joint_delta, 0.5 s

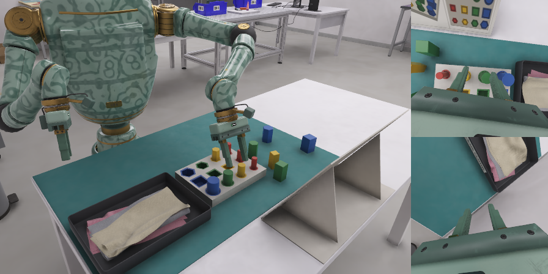R joints 41 17 -30 116 136 157 61, 496 -158 906, 34 0 -94, 94 0 34, 39. L joints 92 48 -104 91 78 -69 88, 610 306 858, 44 10 -89, 23 -97 1, 49. Torso joints 297. Base. Camera 1296 -50 1367, -82 30 -49, 34 94 1

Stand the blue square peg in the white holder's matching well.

L484639517507539559327503 B500500500
